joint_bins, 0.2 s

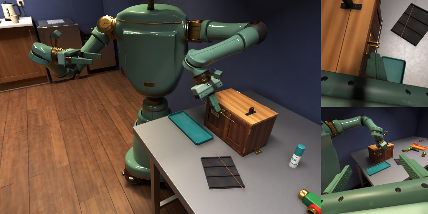R joints 47 32 -10 99 -90 105 -91, 459 -149 1168, -14 99 -9, 98 15 16, 110. L joints 114 54 -117 119 -153 118 60, 468 350 997, 22 51 -83, 61 -74 -29, 0. Torso joints 325. Camera 1214 256 1450, -84 -15 -53, -18 98 0

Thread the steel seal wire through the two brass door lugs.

128 128 128 128 128 128 128 255 128 128 128 128 128 128 128 35 128
